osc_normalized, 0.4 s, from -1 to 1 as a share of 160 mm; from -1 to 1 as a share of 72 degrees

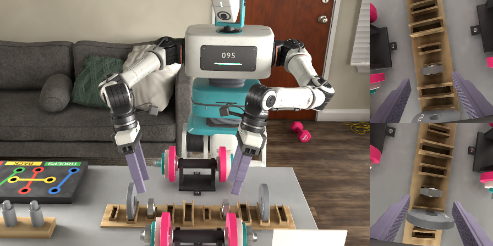R 634 -236 114, 16 25 -95, 98 7 19, 76. L 617 24 113, 18 -23 -96, -98 -7 -17, 75. Base. Camera 1555 -27 752, -90 -8 -43, -9 100 0

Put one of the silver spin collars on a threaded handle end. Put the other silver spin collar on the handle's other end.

[0.070, 0.100, -0.387, 0.000, 0.000, 0.000, -0.19, 0.071, -0.095, -0.381, 0.000, 0.000, 0.000, -0.17, 0.000, 0.000, 0.000]
